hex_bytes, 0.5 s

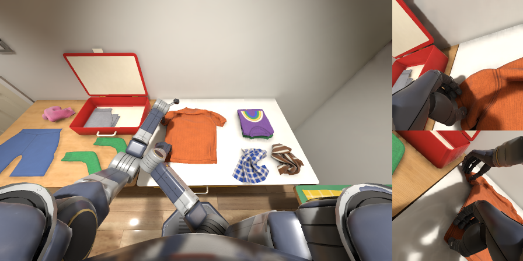R -179 651 294, 0 100 0, -8 0 100, 26, tips 15 26 124, 21 68 125, 4 67 125, -12 68 122, -28 70 109. L -224 652 551, 0 100 0, 62 0 -79, 26, tips 15 -26 125, 21 -68 126, 4 -67 125, -12 -68 121, -28 -70 109. Base. Head 0 54. Camera 1430, 0 81 58, 100 0 0

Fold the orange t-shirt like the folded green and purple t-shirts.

8037FF82A800800800BD780781E8058007E58008007DD7FC8007D78008007D68008027FE82C800800800BF67FF7DA8007FF82D80080081E805800829803800829800800800800800800
